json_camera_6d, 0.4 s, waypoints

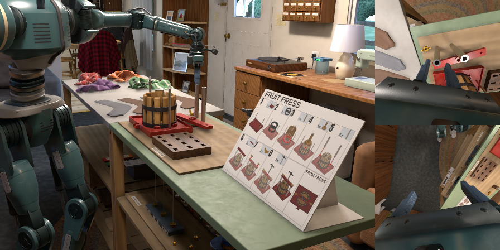R -346 -321 1097, -1 96 28, 44 -24 86, 110. L 44 -206 1913, -1 96 27, 6 27 -96, 36. Base. Camera 519, 1 -96 -28
{"right": {"position": [-0.346, -0.321, 1.097], "rotation": [-0.898, -0.132, 0.419, 0.439, -0.244, 0.865], "gripper": 0.110}, "left": {"position": [0.044, -0.206, 1.913], "rotation": [0.998, -0.007, 0.064, 0.064, 0.271, -0.960], "gripper": 0.036}, "base": [0.000, 0.000, 0.000]}

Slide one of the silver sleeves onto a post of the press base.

{"right": {"position": [-0.346, -0.321, 1.098], "rotation": [-0.898, -0.131, 0.419, 0.439, -0.244, 0.865], "gripper": 0.110}, "left": {"position": [0.044, -0.170, 1.925], "rotation": [0.998, -0.003, 0.059, 0.058, 0.276, -0.959], "gripper": 0.036}, "base": [0.000, 0.000, 0.000]}
